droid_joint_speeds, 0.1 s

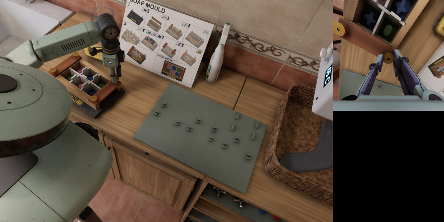R joints -90 112 68 115 61 99 -152, 574 168 112, 0 0 -100, 87 49 0, 25. Torso joints 602. Base. Camera 71 -371 911, 50 27 -82, 56 -82 7

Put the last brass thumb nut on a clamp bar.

[0.00, -0.02, 0.03, 0.03, 0.03, -0.03, -0.01, 1.00, 0.000, 0.000, 0.000, 0.00]
